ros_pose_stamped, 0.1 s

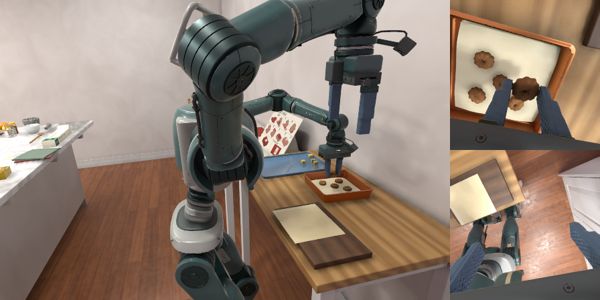R 294 -295 433, 0 0 -100, 0 -100 0, 110. L 488 146 101, 0 0 -100, -99 -11 0, 33. Base. Camera 32 -795 563, 3 94 -33, 100 -5 -5
right_pose: {position: {x: 0.2939, y: -0.2945, z: 0.4325}, orientation: {x: -1.000, y: 0.001, z: -0.001, w: 0.000}}
right_gripper: {position: 0.1100}
left_pose: {position: {x: 0.4877, y: 0.1461, z: 0.1007}, orientation: {x: -0.745, y: 0.667, z: 0.001, w: 0.003}}
left_gripper: {position: 0.0328}
base: {forward: 0.0000, left: 0.0000, turn_left: 0.000}

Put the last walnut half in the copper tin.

right_pose: {position: {x: 0.2940, y: -0.2948, z: 0.4324}, orientation: {x: -1.000, y: 0.001, z: 0.000, w: 0.000}}
left_pose: {position: {x: 0.4881, y: 0.1465, z: 0.0821}, orientation: {x: -0.745, y: 0.667, z: 0.000, w: 0.003}}
left_gripper: {position: 0.0315}
base: {forward: -0.0002, left: -0.0001, turn_left: 0.000}
